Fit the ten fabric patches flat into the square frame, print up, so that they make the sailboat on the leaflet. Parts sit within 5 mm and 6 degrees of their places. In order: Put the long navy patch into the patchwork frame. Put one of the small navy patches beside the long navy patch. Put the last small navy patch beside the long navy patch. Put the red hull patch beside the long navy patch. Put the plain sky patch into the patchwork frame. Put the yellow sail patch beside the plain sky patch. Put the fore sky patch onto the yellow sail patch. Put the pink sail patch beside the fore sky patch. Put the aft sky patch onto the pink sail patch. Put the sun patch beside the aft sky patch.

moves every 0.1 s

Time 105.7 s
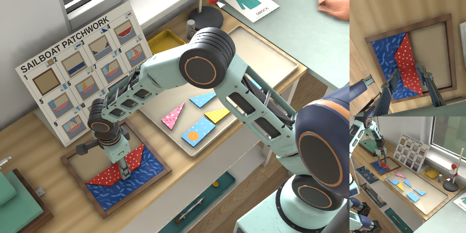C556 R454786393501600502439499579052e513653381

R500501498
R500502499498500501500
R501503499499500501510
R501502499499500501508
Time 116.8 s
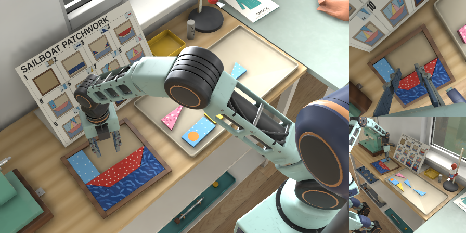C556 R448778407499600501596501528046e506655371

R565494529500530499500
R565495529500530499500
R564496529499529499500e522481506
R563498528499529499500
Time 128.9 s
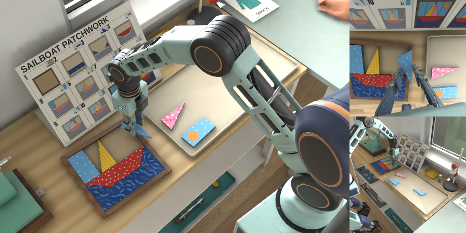C556 R463778424500600500559500581032e517651385

R447507467500529501500
R448508467501528500500
R456507472501523500500
R465506477500517501500
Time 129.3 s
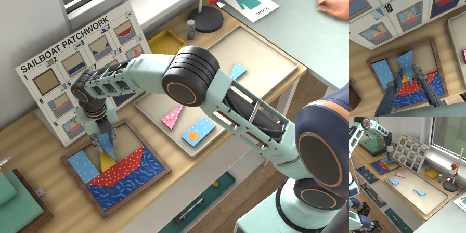C556 R441781410500600501586499551032e504661375

R476504485500511501500
R485502491500505501500
R492501496
R497501499500500501500
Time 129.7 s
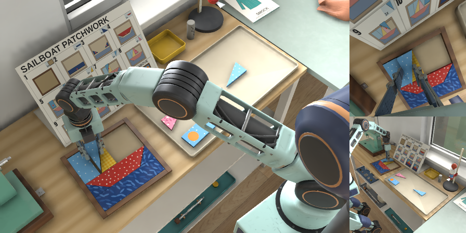C556 R433782405500600501591500542032e500666372

hold
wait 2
R500500500
hold
hold
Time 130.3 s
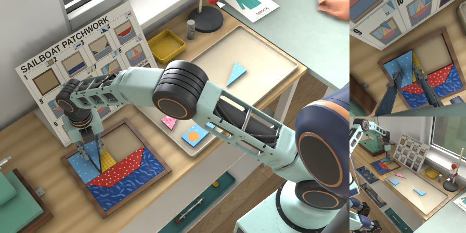C556 R433782405499600501591501542032e500666372

R499503500498500498500
R499507500496500497500
R500509501497500498500
R500506500
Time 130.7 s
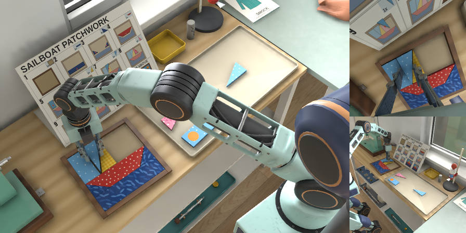C556 R433785405502600497591499542032e499670374

R498503500
R496501500
R497501500501500501500
R499502500503500502500
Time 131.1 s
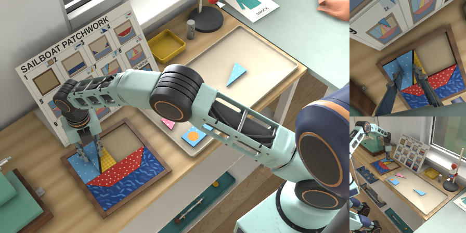C556 R432785405501600498591500542032e498671374

R500502500503500502500
R500502500502500502509
hold
R500501500
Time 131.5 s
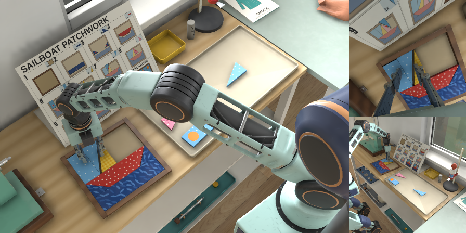C556 R432786405499600501591501542041e499669372

R500501500
R500500500
R500494500
R501488501500500500505
